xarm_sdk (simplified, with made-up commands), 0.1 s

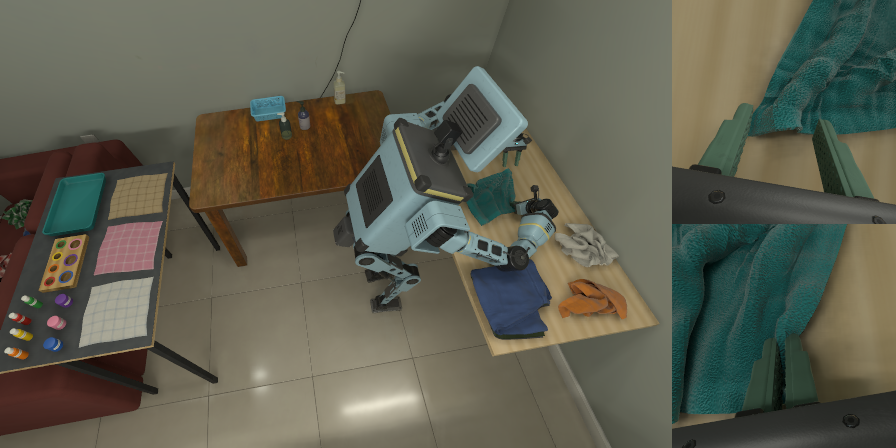R 574 -3 818, -10 70 -71, 99 16 1, 5. L 628 200 870, -4 -51 -86, -100 6 2, 50. Base. Camera -370 -883 2207, 5 55 -83, 99 -15 -4
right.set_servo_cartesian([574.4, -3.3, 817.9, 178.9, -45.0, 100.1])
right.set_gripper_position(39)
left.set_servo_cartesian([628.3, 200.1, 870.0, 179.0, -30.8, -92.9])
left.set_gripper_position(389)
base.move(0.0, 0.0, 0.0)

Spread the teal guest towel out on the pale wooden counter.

right.set_servo_cartesian([574.2, -3.5, 813.3, 179.1, -44.5, 100.0])
right.set_gripper_position(34)
left.set_servo_cartesian([625.4, 195.3, 870.6, 178.9, -34.3, -95.8])
base.move(-0.1, -0.1, 0.0)
